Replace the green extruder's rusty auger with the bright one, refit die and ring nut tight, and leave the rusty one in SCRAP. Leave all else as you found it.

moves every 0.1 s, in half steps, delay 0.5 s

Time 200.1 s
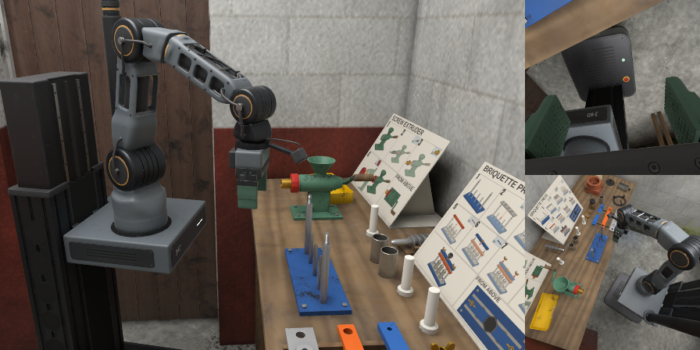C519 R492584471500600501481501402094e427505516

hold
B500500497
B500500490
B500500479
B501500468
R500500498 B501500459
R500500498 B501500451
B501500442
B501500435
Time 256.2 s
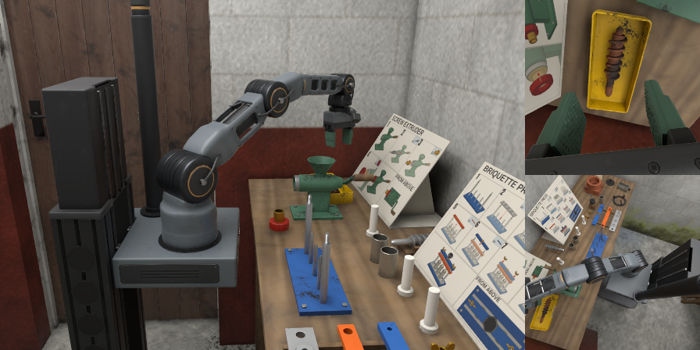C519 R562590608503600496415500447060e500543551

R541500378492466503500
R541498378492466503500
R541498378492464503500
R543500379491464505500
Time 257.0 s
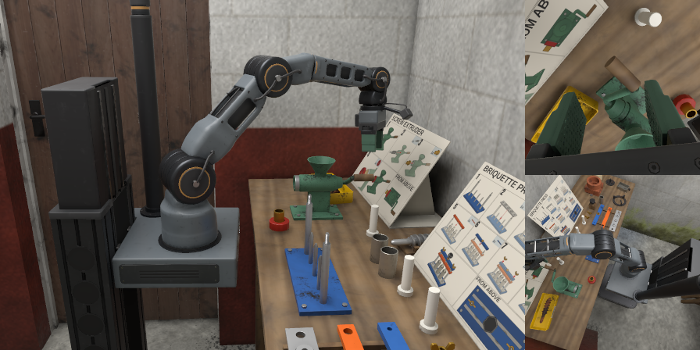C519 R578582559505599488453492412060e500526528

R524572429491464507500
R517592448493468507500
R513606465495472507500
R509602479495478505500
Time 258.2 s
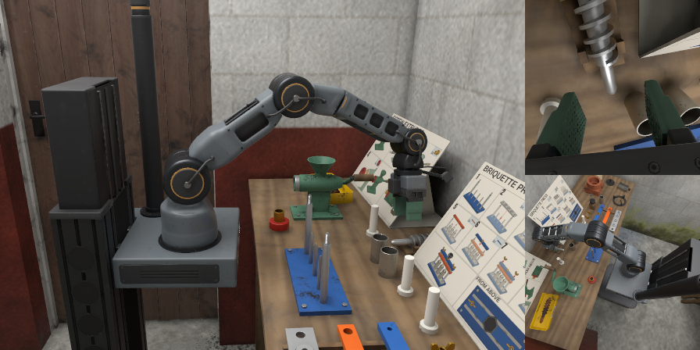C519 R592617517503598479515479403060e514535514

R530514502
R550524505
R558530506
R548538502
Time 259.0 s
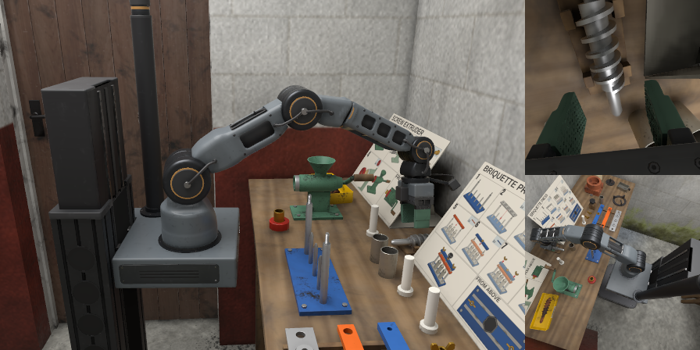C519 R600622518503598479515479403056e519543515

R501522496
hold
R500504500
hold
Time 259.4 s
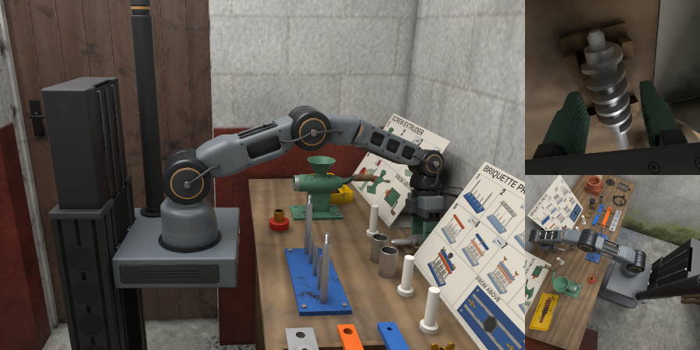C519 R606631517503598479514479403052e524555515

R498500500500502500460
R498500500500502500460
R500498500500500500460
hold
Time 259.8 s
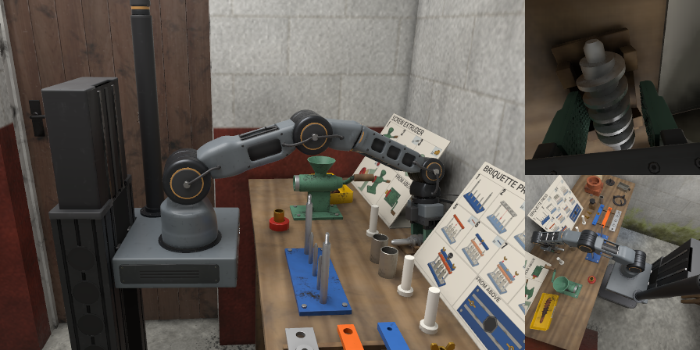C519 R606635517503598479514478403052e525558515

hold
R500500500500500500460
R500500498500500500463
hold
hold
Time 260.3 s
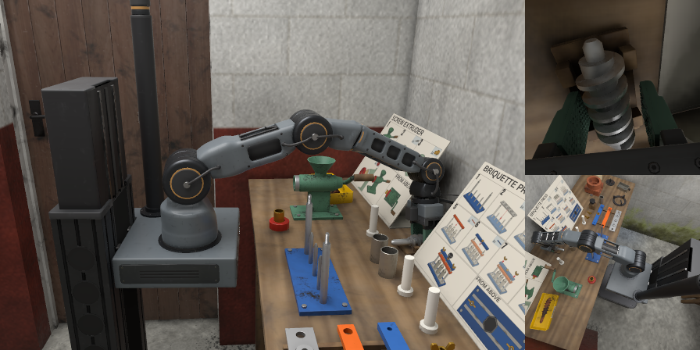C519 R606635517503598479514478403048e525558515

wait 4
R500500500
hold
hold
R500490502
R499478504
R495456509
R488436513502500500500
R478414515
R463404517504500499500
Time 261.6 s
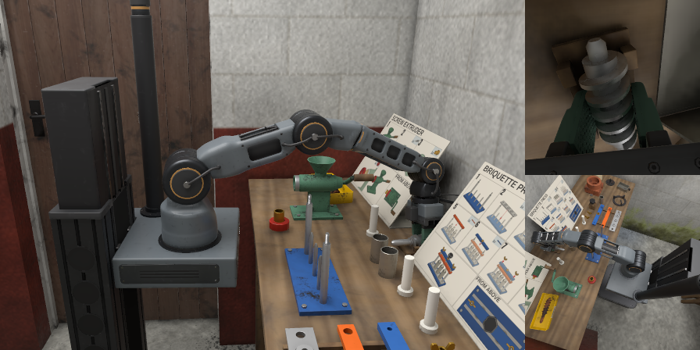C519 R606635517503598479514478403037e525558515

R442404523506500499500
R426414524506502499500
R412432526506502499500
R397452529508502501500
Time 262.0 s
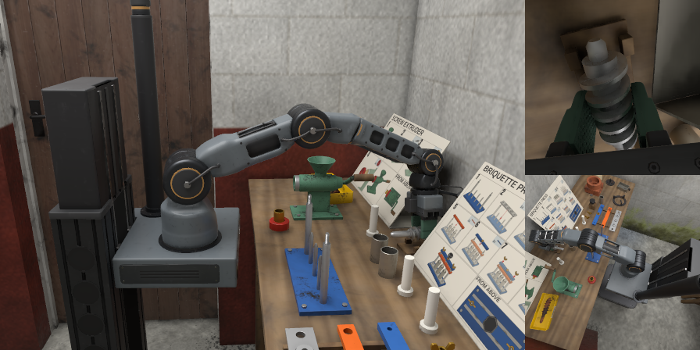C519 R605628518503598479514479403037e523553515

R387472531508502501500
R383486533508502501500
R380494534508502503500
R378496534508502503500
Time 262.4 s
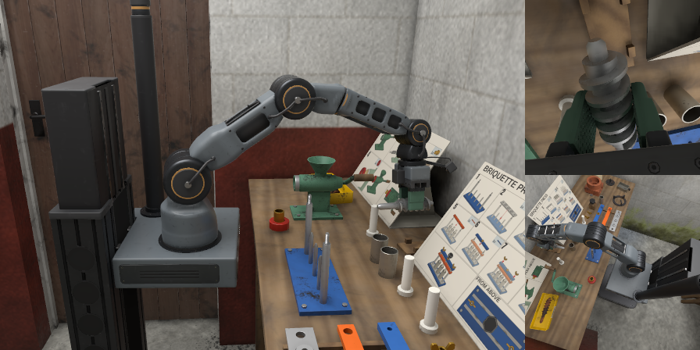C519 R594609522504598483513482402037e512534515

R376498534506502503500
R376498534506504503500
R378498534508504503500
R378496534508502503500
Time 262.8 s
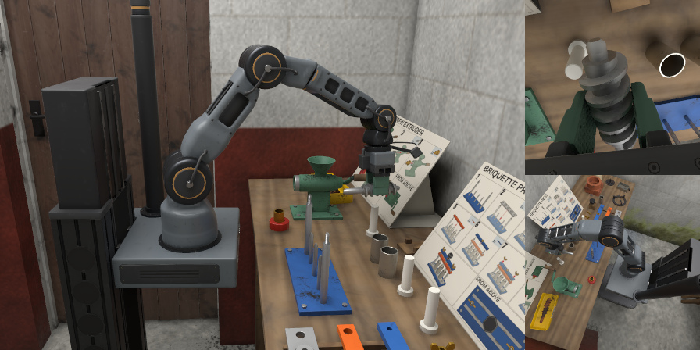C519 R571603529505599488512488401037e494517515

R378492534506502503500
R380490534506504503500
R391486530505504505500
R408484524505504505500
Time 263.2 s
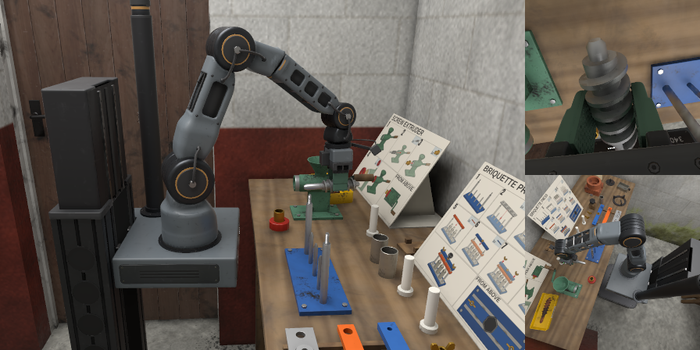C519 R545602536503600493510492401037e476509513

R435486517
R458490512502502502500
R481494508
R494496503
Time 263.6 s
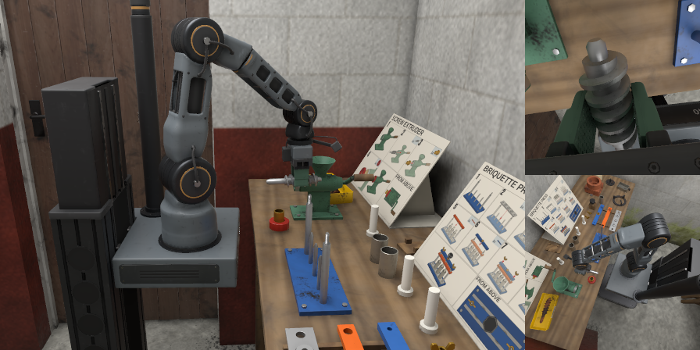C519 R520601543502600497508497400037e458505507

hold
hold
R498508516
R495520536
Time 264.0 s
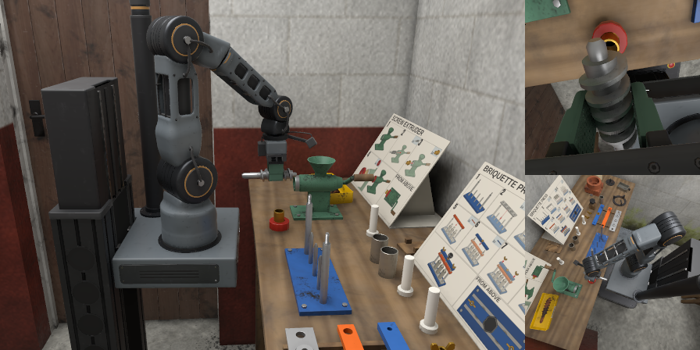C519 R505599547501600499506499400037e449504501

R491540565
R488552587
R492556592
R501548581
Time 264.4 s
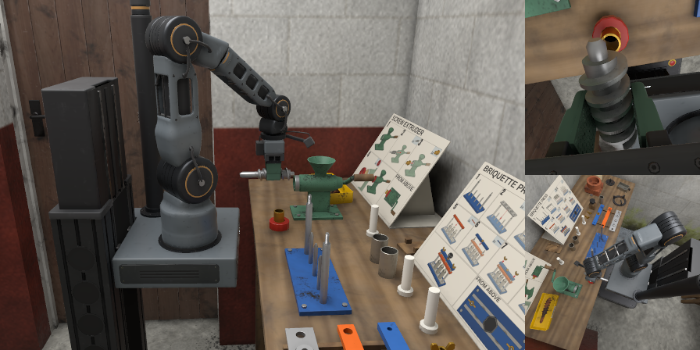C519 R504599547500600499506499400037e449504501

R515532554
R526516532
R526502514502500500500
R520498505
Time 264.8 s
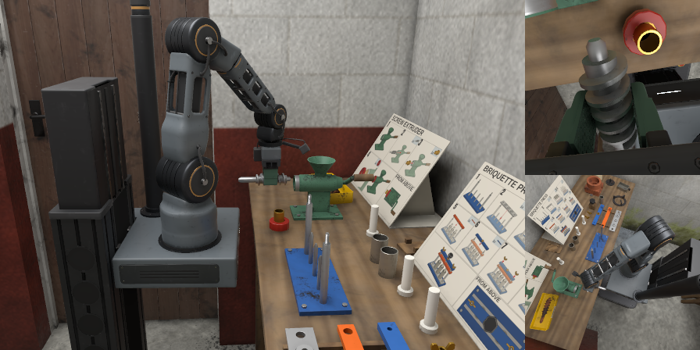C519 R502609562500600498506498400037e458505510

R510496499
R504496501
hold
hold
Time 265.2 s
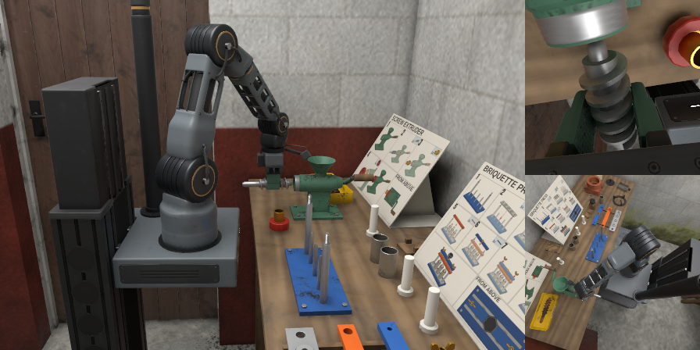C519 R506615572500600499506499400037e467508523

hold
R504496501
R508496501
R510498501
R508498501
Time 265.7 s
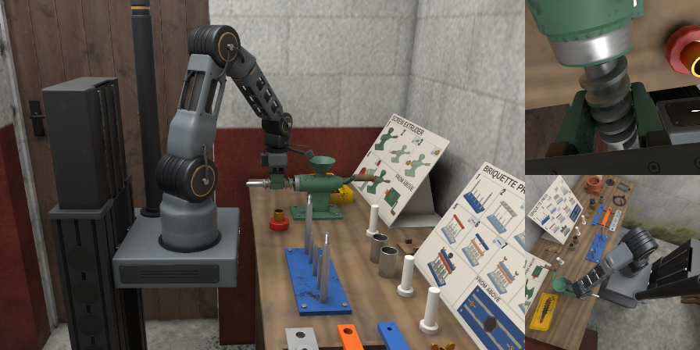C519 R508615572500600499506499400037e468509524

R508496501
R508496499
hold
R502498500
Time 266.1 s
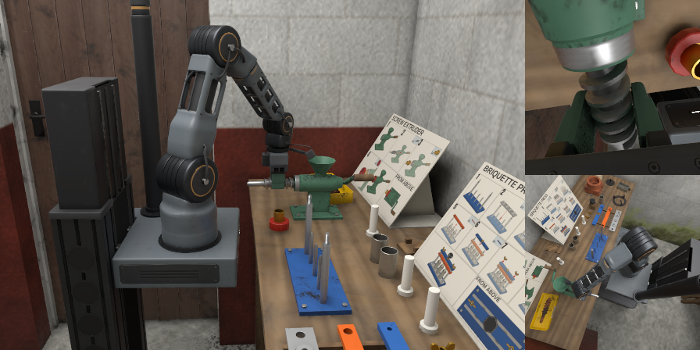C519 R509615573500600499506499400037e468509524

hold
R500496500
hold
hold
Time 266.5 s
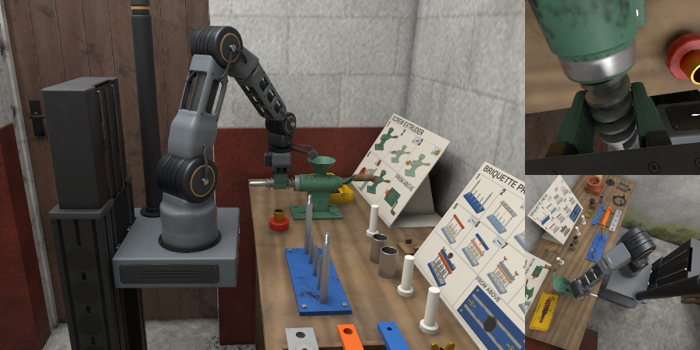C519 R511615573500600499506499400037e469509524

R510498499
R522498499
R528496500
R526500500500500500511
R514500500
hold
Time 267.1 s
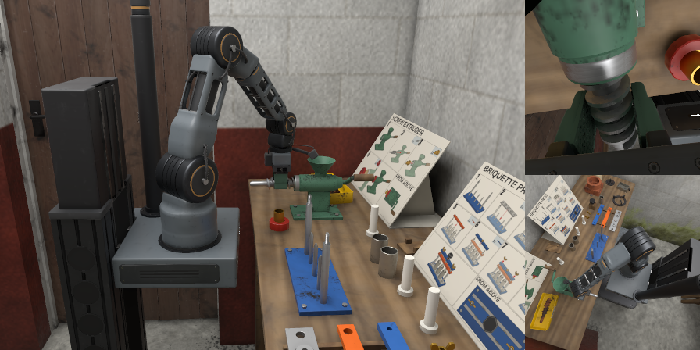C519 R511615573500600499506499400037e470509524

R500498498
R498500500
R482504500
R462506497
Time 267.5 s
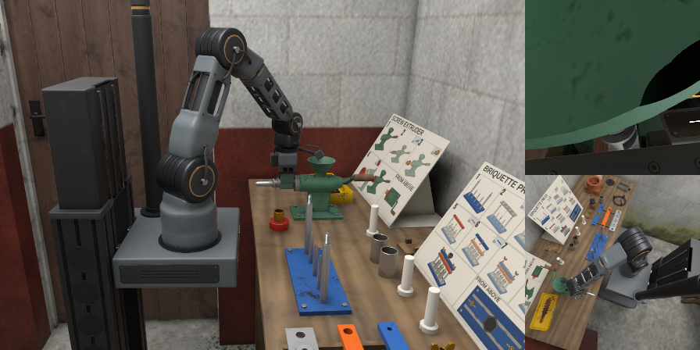C519 R516615573500600499506499400037e472510526

R442508496
R432508495500500500482
R432508497
R438508496
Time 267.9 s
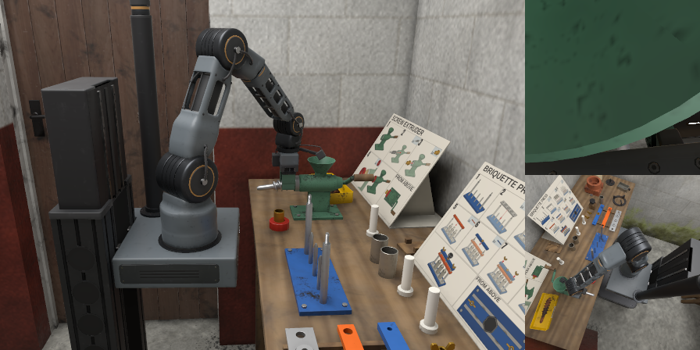C519 R516615573500600499506499400048e472510526

R450506497
R462504497
R478502499
hold
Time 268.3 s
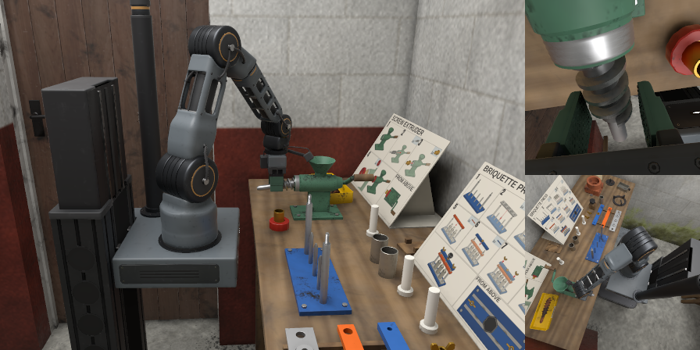C519 R506617572500600499506499400048e468508524

hold
R502500500500500500470
hold
hold
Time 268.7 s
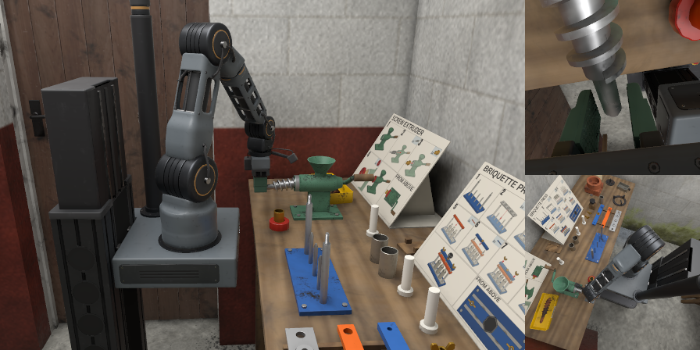C519 R494618572500600499506499400030e463507522

hold
hold
hold
hold
hold
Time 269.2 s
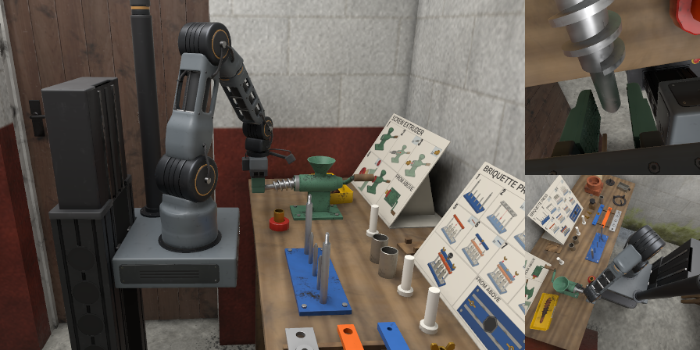C519 R494618572500600499506499400030e463507522

R500498500
R502494498
R508488499
R524486501
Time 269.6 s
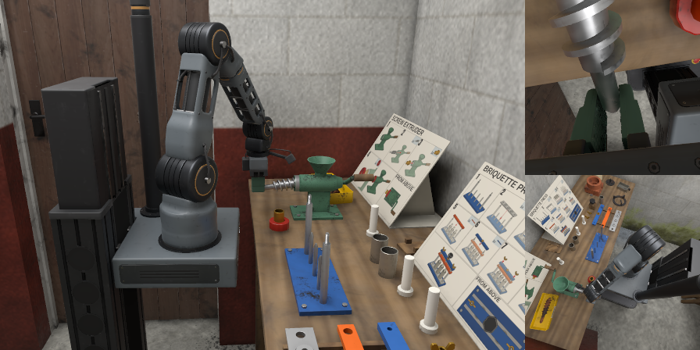C519 R494618572500600499506499400016e463507522

R538488501
R548492502
R554494503
R558498502
R556500502
R546500500
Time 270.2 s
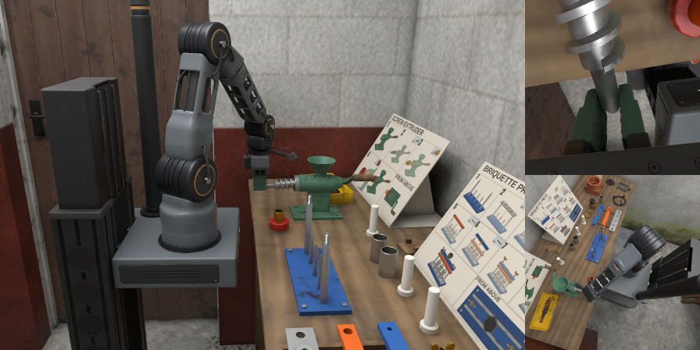C519 R496616572500600499506499400016e463507521

R534500499
R518500498
hold
hold
